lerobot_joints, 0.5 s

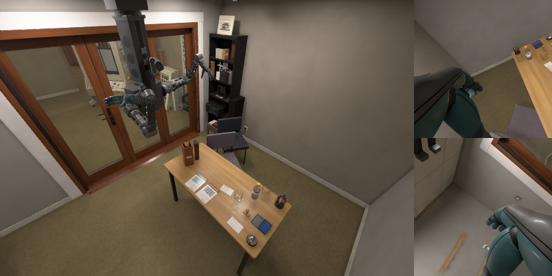R joints 63 12 5 102 72 97 -78, 362 -542 1026, 9 -100 -3, -100 -9 0, 96, tips 15 -22 118, 21 116 118, 4 117 120, -12 117 116. L joints -5 86 57 105 91 -105 13, 375 514 883, 0 0 -100, -100 0 0, 96, tips 15 12 123, 21 -106 124, 4 -106 125, -13 -107 122. Torso joints 754. Base. Camera 1287 -1019 1465, -40 68 -62, 86 51 1
{"right_j1.pos": 63.5, "right_j2.pos": 12.4, "right_j3.pos": 4.6, "right_j4.pos": 102.0, "right_j5.pos": 72.1, "right_j6.pos": 97.1, "right_j7.pos": -77.9, "right_grip.pos": 100, "right_thumb_x.pos": 15.3, "right_thumb_y.pos": -21.8, "right_thumb_z.pos": 117.6, "right_index_x.pos": 21.1, "right_index_y.pos": 115.6, "right_index_z.pos": 117.9, "right_middle_x.pos": 4.1, "right_middle_y.pos": 116.6, "right_middle_z.pos": 119.6, "right_ring_x.pos": -12.5, "right_ring_y.pos": 117.2, "right_ring_z.pos": 115.7, "left_j1.pos": -5.1, "left_j2.pos": 86.3, "left_j3.pos": 57.3, "left_j4.pos": 105.2, "left_j5.pos": 91.4, "left_j6.pos": -105.2, "left_j7.pos": 12.6, "left_grip.pos": 100, "left_thumb_x.pos": 15.0, "left_thumb_y.pos": 12.0, "left_thumb_z.pos": 123.1, "left_index_x.pos": 21.1, "left_index_y.pos": -105.6, "left_index_z.pos": 124.2, "left_middle_x.pos": 4.0, "left_middle_y.pos": -106.2, "left_middle_z.pos": 125.3, "left_ring_x.pos": -12.6, "left_ring_y.pos": -106.9, "left_ring_z.pos": 121.5, "t1.pos": 753.6, "forward.pos": 0.0, "left.pos": 0.0, "turn_left.pos": 0.0}

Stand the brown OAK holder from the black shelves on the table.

{"right_j1.pos": 63.4, "right_j2.pos": 12.3, "right_j3.pos": 4.6, "right_j4.pos": 102.2, "right_j5.pos": 72.2, "right_j6.pos": 97.0, "right_j7.pos": -78.0, "right_grip.pos": 100, "right_thumb_x.pos": 15.3, "right_thumb_y.pos": -22.0, "right_thumb_z.pos": 117.5, "right_index_x.pos": 21.1, "right_index_y.pos": 115.0, "right_index_z.pos": 118.0, "right_middle_x.pos": 4.1, "right_middle_y.pos": 116.6, "right_middle_z.pos": 120.1, "right_ring_x.pos": -12.5, "right_ring_y.pos": 117.2, "right_ring_z.pos": 115.7, "left_j1.pos": -5.1, "left_j2.pos": 86.4, "left_j3.pos": 57.3, "left_j4.pos": 105.2, "left_j5.pos": 91.4, "left_j6.pos": -105.3, "left_j7.pos": 12.6, "left_grip.pos": 100, "left_thumb_x.pos": 15.0, "left_thumb_y.pos": 12.0, "left_thumb_z.pos": 123.1, "left_index_x.pos": 21.1, "left_index_y.pos": -105.6, "left_index_z.pos": 124.2, "left_middle_x.pos": 4.0, "left_middle_y.pos": -106.2, "left_middle_z.pos": 125.3, "left_ring_x.pos": -12.6, "left_ring_y.pos": -106.9, "left_ring_z.pos": 121.5, "t1.pos": 753.6, "forward.pos": 28.5, "left.pos": 97.6, "turn_left.pos": 16.3}
